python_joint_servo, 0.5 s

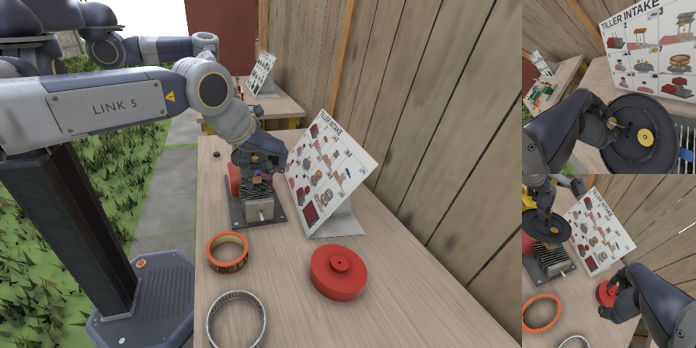R joints 81 93 -89 108 92 -53 3, 464 -291 321, 0 0 -100, 90 43 0, 22, tips 14 21 125, 16 72 125, 7 43 74, -10 41 66, -22 39 60. L joints 7 88 -105 86 59 -97 128, 503 45 223, 1 -1 -100, -69 -72 0, 13, tips 15 -27 124, 15 -67 125, 6 -43 73, -10 -40 66, -22 -39 59. Torso joints 635. Base. Camera 380 -688 606, 18 81 -56, 98 -20 1
right.servo_j([1.408, 1.627, -1.555, 1.892, 1.599, -0.924, 0.050])
right.gripper.move(0.022)
right.move_thumb(0.014, 0.021, 0.125)
right.move_index(0.016, 0.072, 0.125)
right.move_middle(0.007, 0.043, 0.074)
right.move_ring(-0.010, 0.041, 0.066)
right.move_little(-0.022, 0.039, 0.060)
left.servo_j([0.120, 1.531, -1.833, 1.500, 1.026, -1.694, 2.237])
left.gripper.move(0.013)
left.move_thumb(0.015, -0.027, 0.124)
left.move_index(0.015, -0.067, 0.125)
left.move_middle(0.006, -0.043, 0.073)
left.move_ring(-0.010, -0.040, 0.066)
left.move_little(-0.022, -0.039, 0.059)
torso.move(0.635)
base.move(0.000, 0.000, 0.000)

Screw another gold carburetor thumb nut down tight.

right.servo_j([1.408, 1.625, -1.558, 1.894, 1.596, -0.922, 0.052])
right.move_index(0.015, 0.073, 0.125)
left.servo_j([0.284, 1.599, -1.917, 1.707, 0.894, -1.371, 1.892])
left.gripper.move(0.000)
left.move_thumb(0.016, -0.042, 0.120)
left.move_index(0.017, -0.051, 0.121)
left.move_middle(0.006, -0.043, 0.071)
left.move_ring(-0.010, -0.040, 0.063)
left.move_little(-0.021, -0.039, 0.056)
torso.move(0.636)
